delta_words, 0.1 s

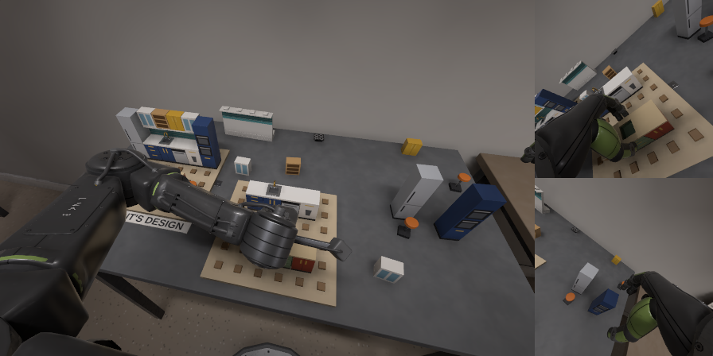R 470 282 268, -1 100 1, 21 -1 98, 74, tips 15 2 124, 24 91 126, 7 91 125, -10 40 66, -21 39 59. L 37 487 253, -1 100 -1, -21 -1 -98, 48, tips 15 -14 124, 23 -77 126, 6 -77 125, -10 -42 56, -22 -42 51. Base. Head 12 47. Camera 581, 0 73 68, 100 0 0

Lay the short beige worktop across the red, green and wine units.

R right 0 tipaway 0 open 1t500500500i500500500m500500500r500500500l500500500 L right 0 open 12t500506500i500493500m500493500r500501504l500501503 B500500500
